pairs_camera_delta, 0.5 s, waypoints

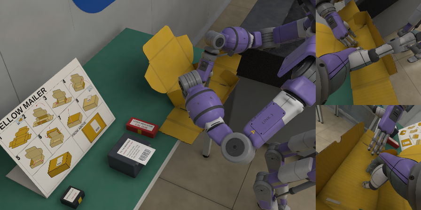R 208 -75 1529, 9 63 77, -57 67 -48, 32, tips 15 24 124, 21 71 125, 4 71 126, -12 70 121. L 144 47 1376, -9 87 49, -33 43 -84, 96, tips 122 -1 31, 26 -143 97, 4 -154 102, -18 -145 97. Base. Camera 1821, -1 -72 -69

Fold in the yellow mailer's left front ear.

R: position x=+1 y=+8 z=+10 rotation rx=+1.0 ry=+0.9 rz=-0.6 grip=+12 thumb thumb_x=+0 thumb_y=+0 thumb_z=+0 index index_x=+0 index_y=+20 index_z=+2 middle middle_x=+0 middle_y=+2 middle_z=+1 ring ring_x=-1 ring_y=+0 ring_z=+0 | L: position x=-20 y=+56 z=-64 rotation rx=-0.4 ry=+4.8 rz=+4.1 thumb thumb_x=+0 thumb_y=+0 thumb_z=+0 index index_x=+0 index_y=+0 index_z=+0 middle middle_x=+0 middle_y=+0 middle_z=+0 ring ring_x=-1 ring_y=+0 ring_z=+1 | base forward=+0 left=+0 turn_left=+0.0
